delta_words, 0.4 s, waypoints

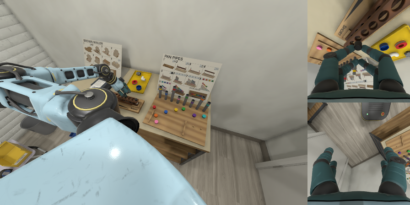R 409 257 -90, 0 100 0, -61 0 79, 112, tips 19 -66 131, 19 66 131, -19 66 131, -19 -66 131. L -183 519 482, 39 91 16, -39 0 92, 11, tips 19 12 131, 19 -15 131, -19 -6 128, -19 6 128. Base. Head 52 53. Camera 663, 0 80 61, 100 0 0

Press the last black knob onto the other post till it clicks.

R right 0 L left 121 down 12 away 54 ccw 17 close 11t500491497i500514494m500506497r500494497 B500500500 E499500
